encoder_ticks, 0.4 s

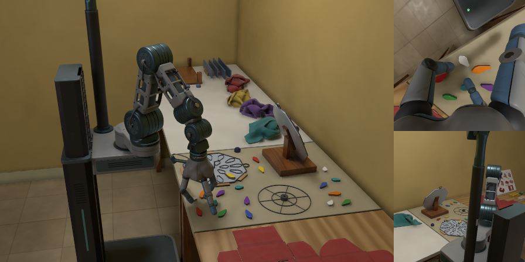R joints 74 -21 9 135 0 36 -67, 272 -380 31, 0 0 -100, 97 23 0, 37, tips 0 -28 158, 124 0 138, 0 28 157, -124 0 138. Torso joints 576. Base. Camera 22 -1645 884, 17 89 -42, 98 -19 0
2889,1813,2149,3580,2046,2460,1289,37,0,-28,158,124,0,138,0,28,157,-124,0,138,576,0,0,2048

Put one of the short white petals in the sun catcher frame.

2897,1798,2098,3642,2046,2450,1272,34,0,-27,157,124,0,137,0,27,157,-124,0,137,576,0,0,2048
